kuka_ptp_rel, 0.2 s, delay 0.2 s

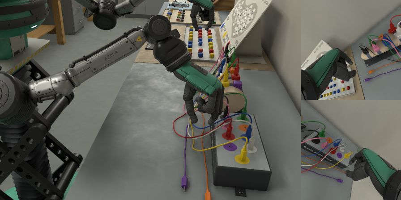R joints 42 31 -29 95 18 -84 29, 599 -248 148, 4 -14 -99, 99 -11 5, 11, tips 15 28 124, 15 65 126, 6 43 75, -10 41 67, -22 39 59. L joints 42 27 -13 94 17 -90 15, 599 306 203, 3 12 -99, -99 -11 -4, 11, tips 15 -28 124, 15 -65 125, 6 -44 74, -10 -40 66, -22 -39 59. Torso joints 309. Base. Camera 555 -814 508, -12 86 -49, 99 14 1

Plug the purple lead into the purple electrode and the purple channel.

R: PTP_REL {A1 -3.29, A2 1.79, A3 -0.64, A4 0.08, A5 -1.21, A6 3.26, A7 -0.68}
R: GRIP(11.0)
L: PTP_REL {A1 -4.79, A2 1.53, A3 -1.23, A4 -0.87, A5 -1.15, A6 5.44, A7 -0.18}
L: GRIP(10.7)
